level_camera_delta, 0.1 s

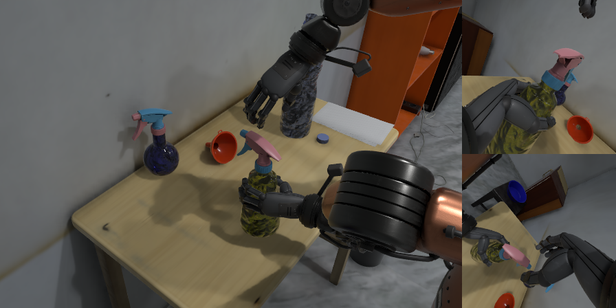R 86 414 619, -10 96 27, -78 9 -62, 53, tips 12 8 104, 18 73 105, 4 75 105, -11 75 102. L 72 582 625, -39 17 91, 92 0 39, 45, tips 12 -12 104, 18 -68 105, 4 -71 104, -10 -76 102. Camera 1421, 2 63 77, 100 -3 0

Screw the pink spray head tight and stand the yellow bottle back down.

R495528491498482511488t500505500i500494500m500491500r500491500 L500502500500500499485t501462489i499519497m500512498r500507500
